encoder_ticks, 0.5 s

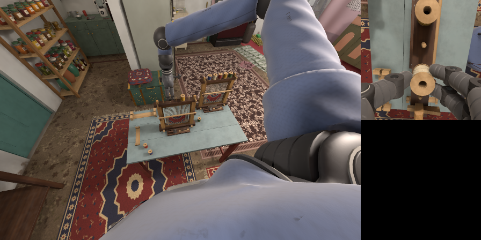R joints 108 38 -118 107 -70 8 -11, 743 -216 415, 0 0 -100, -98 21 0, 21, tips 0 -23 177, 15 21 178, -15 20 178. Torso joints 909. Base. Head -23 53. Camera 126 -36 995, 54 -23 -81, -40 -92 0
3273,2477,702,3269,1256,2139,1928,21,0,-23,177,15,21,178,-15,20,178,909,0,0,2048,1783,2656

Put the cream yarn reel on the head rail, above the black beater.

3261,2476,700,3266,1263,2128,1927,6,0,-15,174,15,15,176,-15,14,176,909,0,0,2048,1784,2656
